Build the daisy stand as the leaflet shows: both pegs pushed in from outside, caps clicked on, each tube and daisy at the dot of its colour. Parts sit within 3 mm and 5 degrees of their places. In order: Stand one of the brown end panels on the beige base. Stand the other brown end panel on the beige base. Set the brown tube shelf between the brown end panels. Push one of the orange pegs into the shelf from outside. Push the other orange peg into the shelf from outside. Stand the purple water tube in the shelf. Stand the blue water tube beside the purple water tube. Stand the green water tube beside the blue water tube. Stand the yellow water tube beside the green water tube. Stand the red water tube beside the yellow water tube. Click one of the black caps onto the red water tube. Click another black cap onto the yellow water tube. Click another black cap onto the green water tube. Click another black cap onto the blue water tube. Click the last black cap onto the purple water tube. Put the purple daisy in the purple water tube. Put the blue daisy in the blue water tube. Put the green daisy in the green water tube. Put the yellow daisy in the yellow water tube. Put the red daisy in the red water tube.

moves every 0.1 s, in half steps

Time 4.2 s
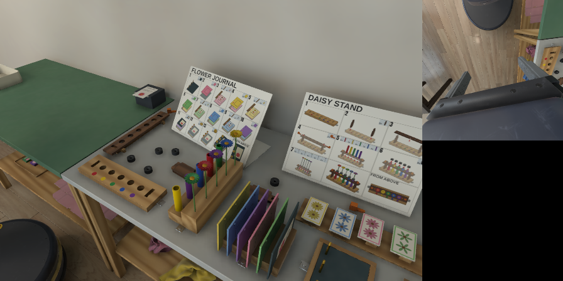C537 R297583380500600500539500592110e228512425

hold
B501499501
B503496504
B507493509
B511489513
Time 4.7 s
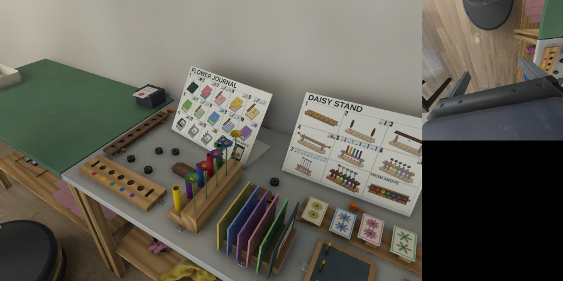C537 R299583379500600500538500593110e228512423

B515486517
B518482522
R501500498 B521479526
B524476529
B528473533
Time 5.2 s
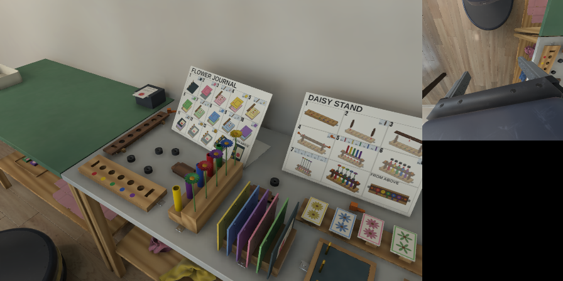C537 R310583372500600500529500596110e234512411

B531470538
B534467541
B537465544
B540463547
B542460550
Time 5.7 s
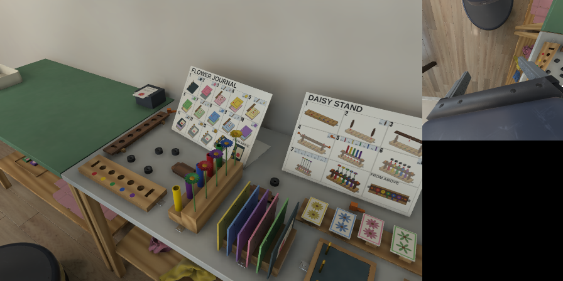C537 R329583362500600500512500599110e248512389

B544458552
B547456555
B548456557
B550454560
B551453560
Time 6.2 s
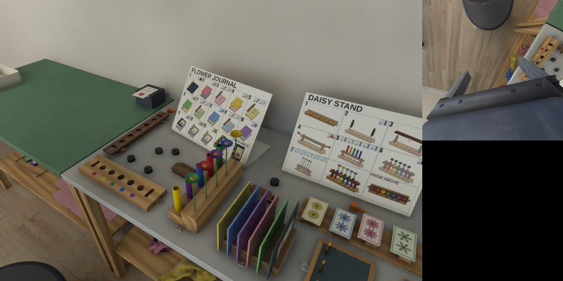C537 R357583355500600500491500600110e271512364

B553451562
B553451562
B553450563
B554451563
B555450564
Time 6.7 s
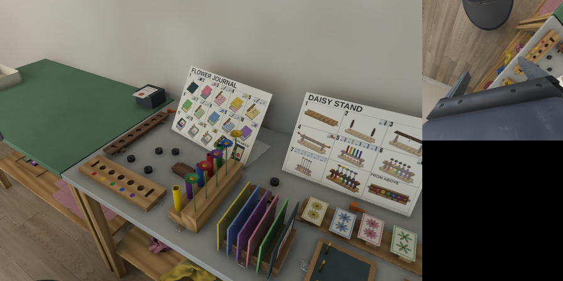C537 R385583353500600500469500595110e303512342

B554450563
B553451563
B552452562
B551453560
B551453560
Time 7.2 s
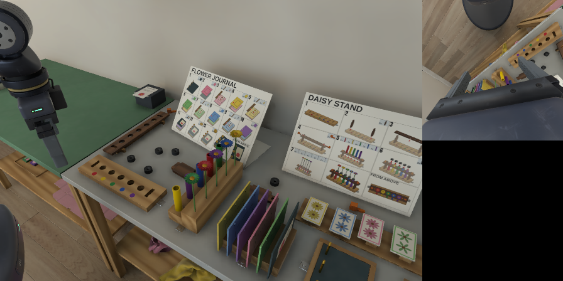C537 R419583360500600500446500584110e339512328

B550454558
B547456555
B544458553
B543459552
B541461549
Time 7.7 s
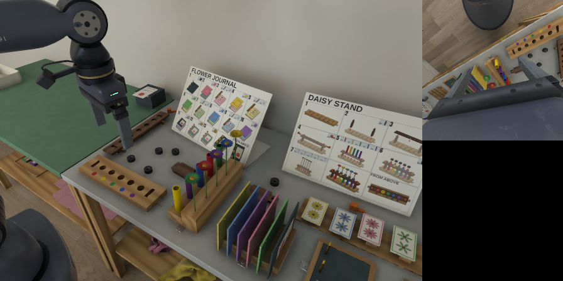C537 R444583372500600500429500571110e373512324

B538464545
B535466542
B532469539
B530472536
B526475531
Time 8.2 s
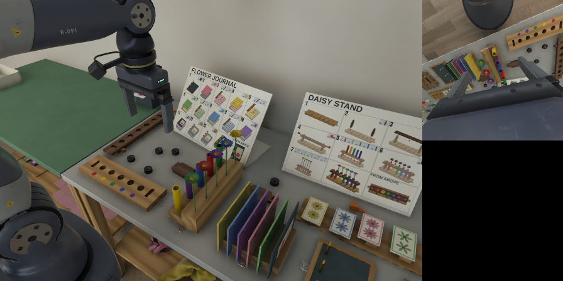C537 R460583383500600500419500559110e398512325

B523477528
B519481523
B516485519
B512488515
B509491511
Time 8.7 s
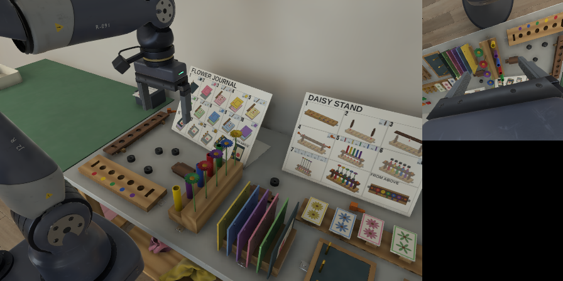C537 R468583390500600500415500553110e412512328

B505494507
hold
hold
hold
hold
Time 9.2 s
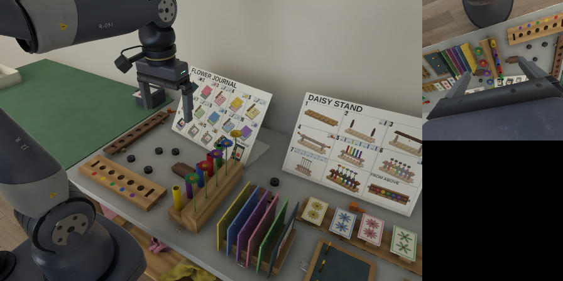C537 R468583391500600500415500552110e414512328

R501500503500500500460
R500504515499504502500
R501508533499510506500
R502514555498516510500
R506520572497522512500
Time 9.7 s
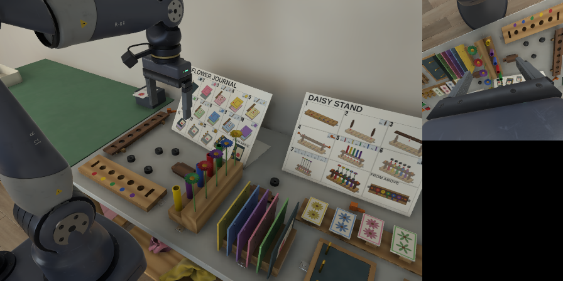C537 R468585398496600499419497558100e419512334

R514526583498526514500
R524530587497530518500
R535534581497532518500
R547536573497532518500
R559534560497530516500
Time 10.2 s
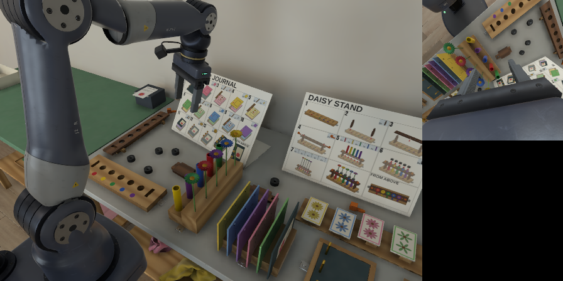C537 R478594422478597498442488580070e437517357

R571536553497530516500
R580536541499530517500
R587536531499530517500
R591536522497530516500
R592540518495530515500
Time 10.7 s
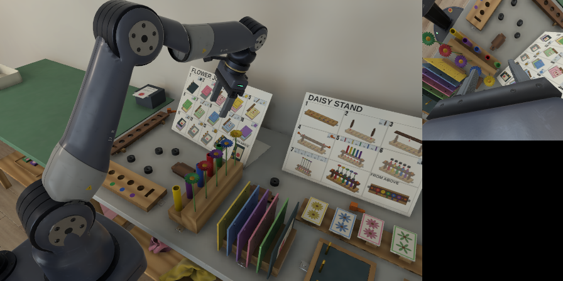C537 R501605432462593504470484594070e460531373

R588544512497530516500
R583550505497530516500
R573558497497530516500
R566564489497532518500
R559570480497532518500
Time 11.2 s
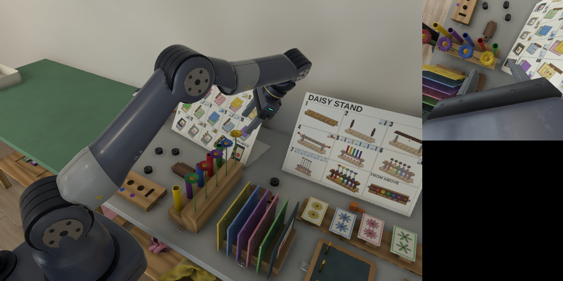C537 R522621432449585513501486599070e482552378

R549574471497530516500
R540580463495530515500
R534584458495530515500
R527586453497530516500
R523586451498528514500
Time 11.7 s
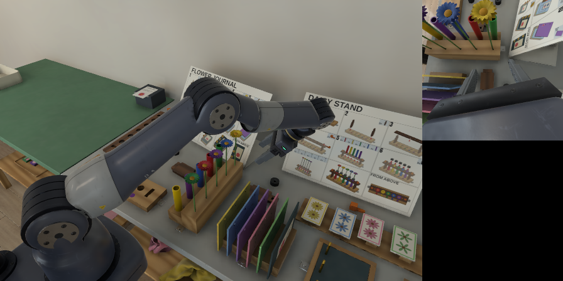C537 R533644422442577526531492595070e495568372

R521586450496528514500
R520582454495526515500
R518576458496524514500
R515568465497522512500
R509552480
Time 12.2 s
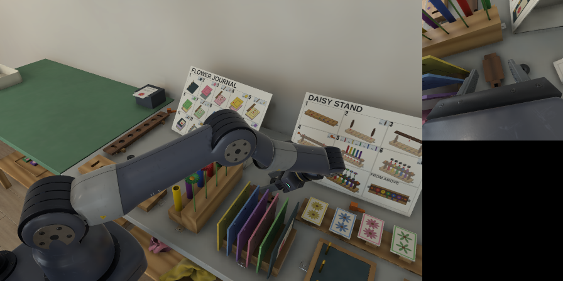C537 R538665411439570537552500585070e503582364

R501536492500504500500
R499518497
R499504497
hold
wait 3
R496496498
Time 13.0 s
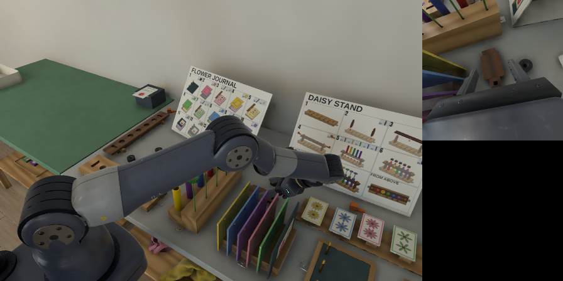C537 R538669411440571537553500585070e504586364

hold
hold
hold
R494508498
R492520494
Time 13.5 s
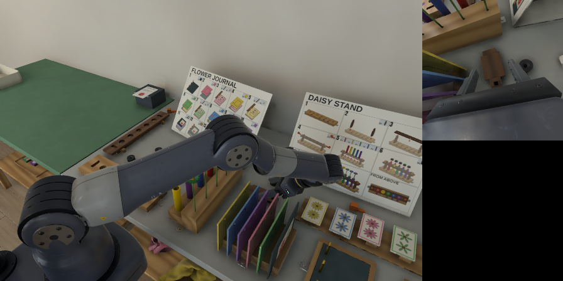C537 R538669410440571537553500585070e504585364

R492526494
R493526495
R497524497
R498520499
R498510499
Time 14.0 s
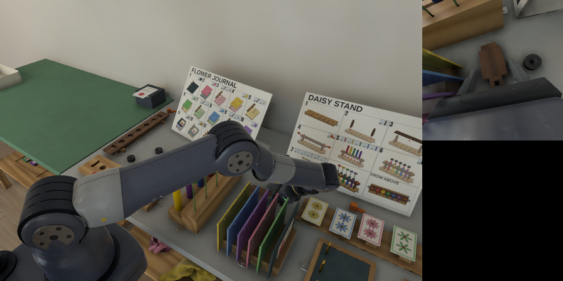C537 R537676409440571537553500585070e505589364

R498502499
R498498499500500500475
R498498499
hold
hold
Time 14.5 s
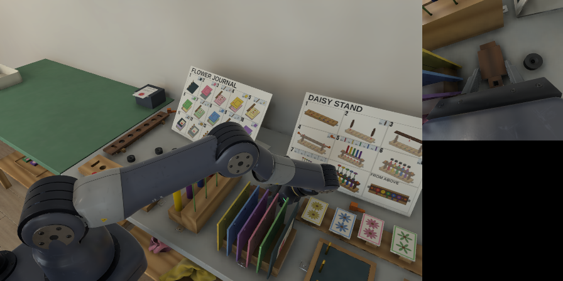C537 R537677410440571537553500585055e505590364

hold
hold
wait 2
R498482499
R498462499499500497500
R501440498497500492500
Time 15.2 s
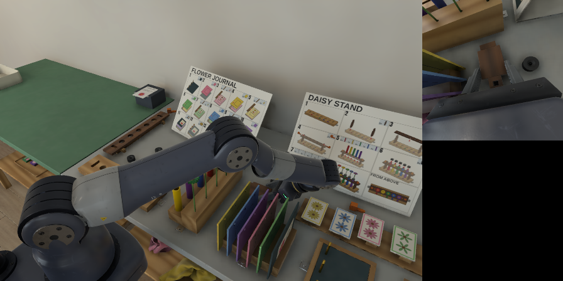C537 R537673410440571537553500585054e504586364

R501422498494500489500
R502406496489500484500
R502400496486500481500
R502394496486500481500
R502394496486500481500
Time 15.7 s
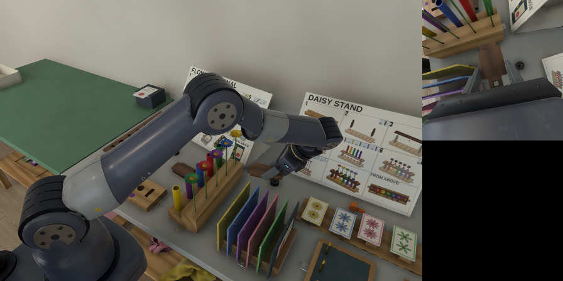C537 R538648409452583530553500585054e495562364

R502396496487500479500
R496396498485500478500
R484400502484500478500
R470404504484500476500
R451416512483498473500
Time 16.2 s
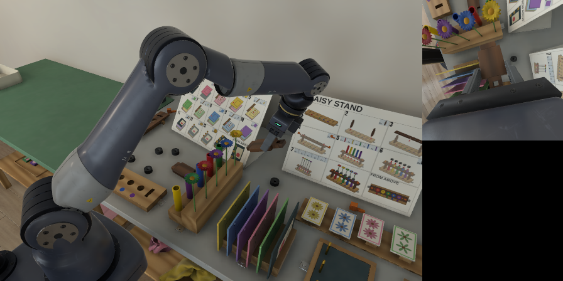C537 R534618409474595516553500585054e479540363

R435430515481500472500
R419450521483500473500
R410468522484500476500
R405482524485500478500
R405492524487500479500
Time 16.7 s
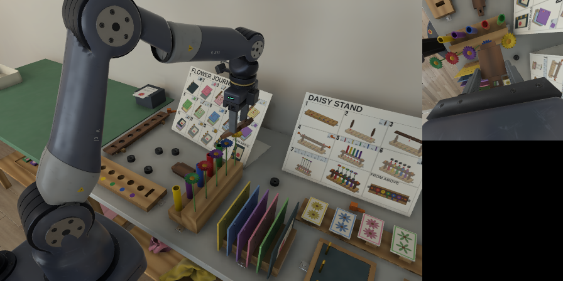C537 R510609416498600501553500585054e454523363

R402498525487500479500
R403500523486500481500
R402502521486500481500
R402508519487500479500
R404518515487500479500
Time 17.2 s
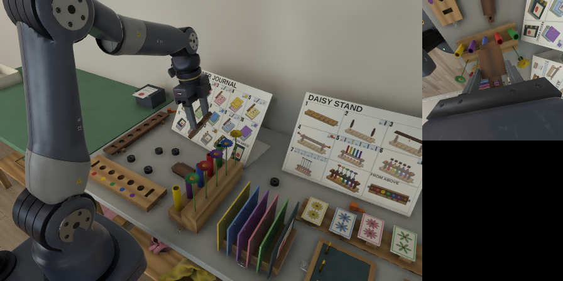C537 R486610421517598489553500585054e436518361

R406526510485502478500
R410538502485502478500
R413548495485500478500
R420558487485500478500
R427566483485502478500
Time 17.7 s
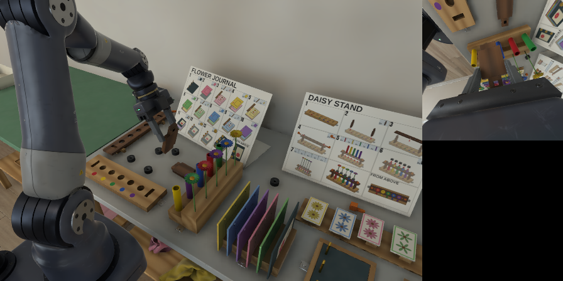C537 R460623421539588475554500584054e427519368

R433572478485502478500
R439574474486500481500
R440578472488500482500
R442576473488500482500
R449570476488500482500
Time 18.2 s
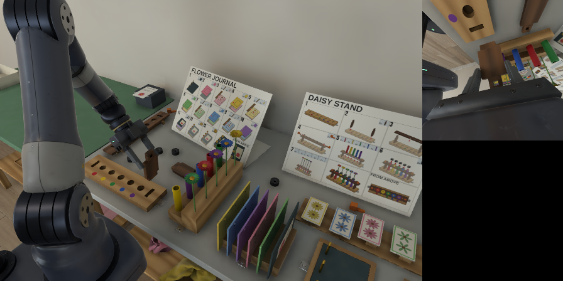C537 R443644414555575464554500584054e416528386

R460560481491502485500
R475550487494502493500
R490536493
R500518496500500500500
hold
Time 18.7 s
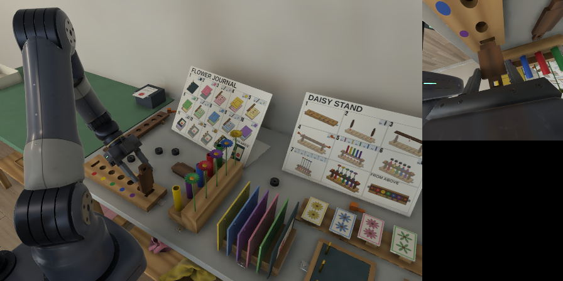C537 R438654412559571461555500584054e410537397

R501500498
hold
hold
hold
R503498499
R503498497
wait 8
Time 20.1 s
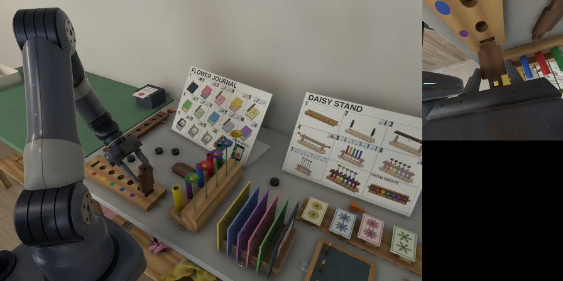C537 R439654412559571461555500584054e410537397

R505508498
R505518498
R504520500
R503514499
R501508498
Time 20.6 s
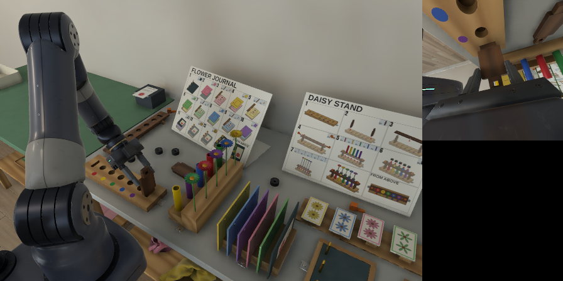C537 R439658412559571461555500584054e410540400

hold
hold
hold
R502504496
R502512496
R501514498
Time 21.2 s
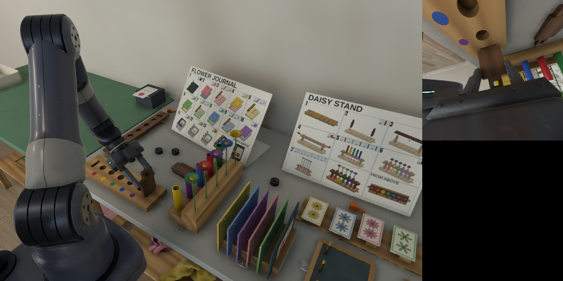C537 R439660412559571461555500584054e410541401

R503510499
R501506498
hold
hold
hold
R502504496501498503511
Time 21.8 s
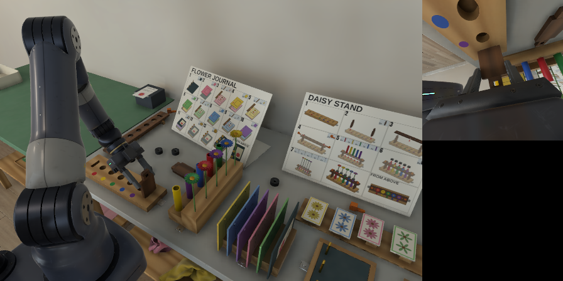C537 R439661412560570461554500584054e410542402

hold
hold
R503498499
R497490503
R489478506
